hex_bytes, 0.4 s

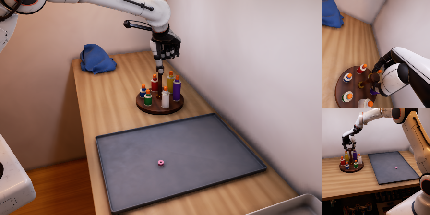R -1 432 1014, 0 100 -1, 25 1 97, 13, tips 11 42 176, 30 90 178, 10 63 99, -14 59 88, -31 58 79. Base. Camera 603, 0 53 85, 100 -1 0

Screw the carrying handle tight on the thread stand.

800800800800800800E568157678157B989E81F800800800800800800800800800800800800
